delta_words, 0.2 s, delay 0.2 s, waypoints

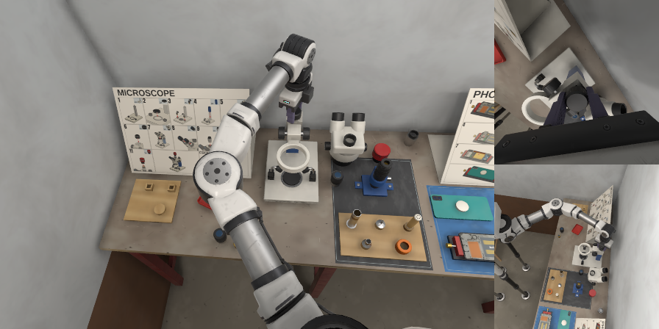R 78 720 612, 0 100 1, 50 -1 87, 37. Base. Camera 924, -7 85 52, 100 8 0

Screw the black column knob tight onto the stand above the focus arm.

R near 2 tipaway 0 open 10 B500500500
